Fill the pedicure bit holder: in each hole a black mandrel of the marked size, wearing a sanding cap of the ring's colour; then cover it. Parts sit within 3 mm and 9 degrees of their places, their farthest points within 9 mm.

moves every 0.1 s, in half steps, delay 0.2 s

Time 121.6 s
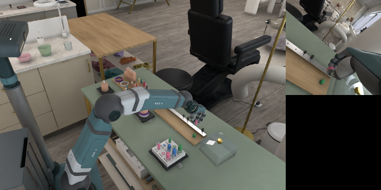C536 R570695455503600502587497550007t515536624i524557625m506559625e472621393

R513504491
R506504495
hold
hold
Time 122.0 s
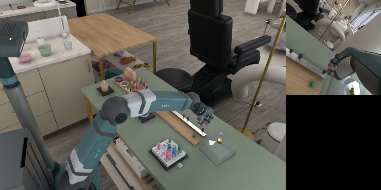C536 R575696452504600502588496547007t515536624i524557625m506559625e474623394

hold
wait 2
R499510502
R499520504501500498500
R501522504
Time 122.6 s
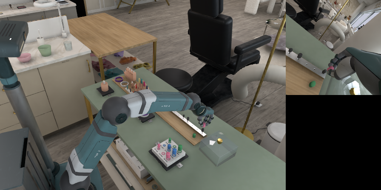C536 R575696452504600502588496547007t515536624i524557625m506559625e475623394

R499516502
R500512500
R500512500500500500500
R500510500
